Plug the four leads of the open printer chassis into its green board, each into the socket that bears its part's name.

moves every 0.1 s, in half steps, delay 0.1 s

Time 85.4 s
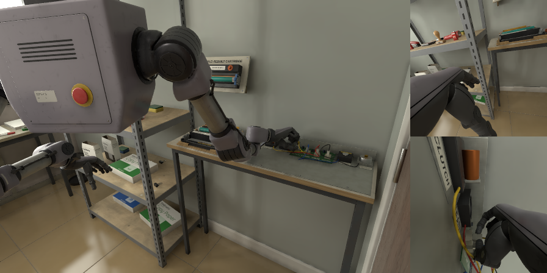C521 R600615493575553460561468573002t512533608i522555610m505545563r488543556l472540551e516576423 L384619456538592503490507401096t515512623i526395624m505394625r484394622l460398603e356561351

R499500498t504508497i500495495m500500506r500498506l500499504
R500500500t503503500i500502499m500499510r500498506l501497506
Rt503498500i500506499m500499508r500499506l500499505
Rt503496500i501507499m500500505r500499505l500499505
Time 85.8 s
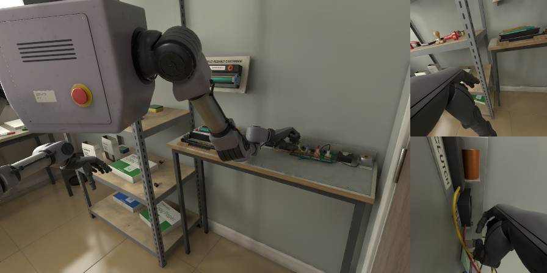C521 R600615493575553460561468573002t513534608i522558610m505544571r489541562l473538556e516576423 L384619456538592502490507401096t515512623i526395624m505394625r484394622l460398603e356561351

Rt503496500i501506499m500500502
R500498500t501498500i500502500
hold
R500498500t499499500i500500501
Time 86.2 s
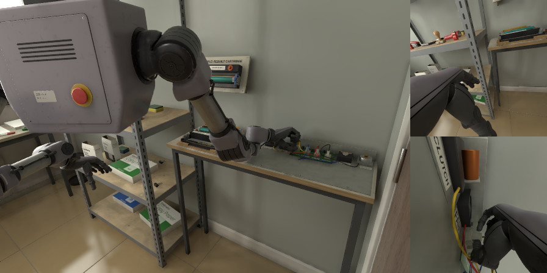C521 R600615493575553460561468573009t516530608i522564609m505543574r489540566l473538559e516576423 L384619456538592502490507401096t515512623i526395624m505394625r484394622l460398603e356561351

R501492502498502504500
R500484500495502506500
R499480498494502509500
R495482494493502510500
